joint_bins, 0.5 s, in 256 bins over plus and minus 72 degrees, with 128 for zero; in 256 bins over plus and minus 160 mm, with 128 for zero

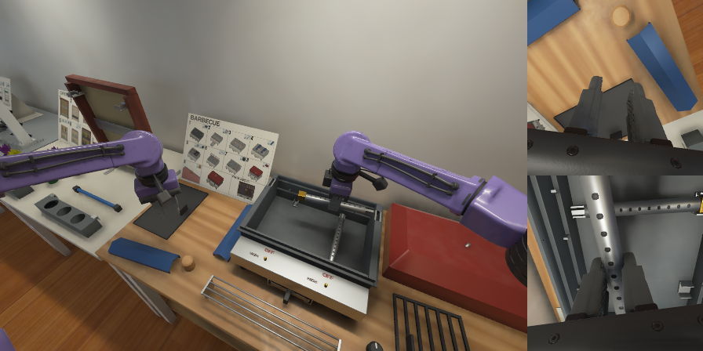R joints 103 20 74 71 -50 -96 -6, 610 -90 952, 10 -1 -100, -99 11 -10, 20. L joints 151 61 23 108 -42 -88 91, 466 364 964, 0 0 -100, -60 80 0, 29. Torso joints 719. Base. Camera 133 18 1443, 74 17 -65, 22 -98 0

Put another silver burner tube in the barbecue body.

119 115 141 115 125 123 77 1 128 128 128 128 128 128 128 79 128 128 128 128
